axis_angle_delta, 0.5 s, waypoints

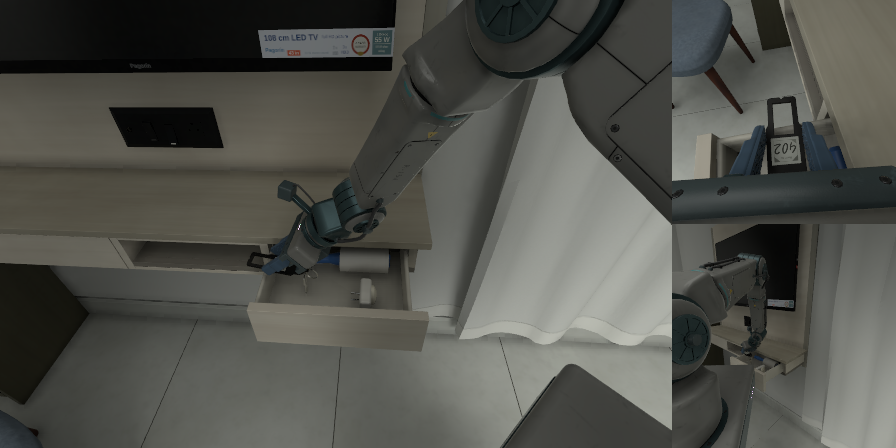R 64 665 744, -45 57 -69, 78 62 1, 39. Camera -122 231 1229, 46 59 -66, 77 -64 -4

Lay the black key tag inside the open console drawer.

position: 3.0 -3.7 -2.6; rotation: -0.80 -0.47 0.37 1.6; gripper: 2.9
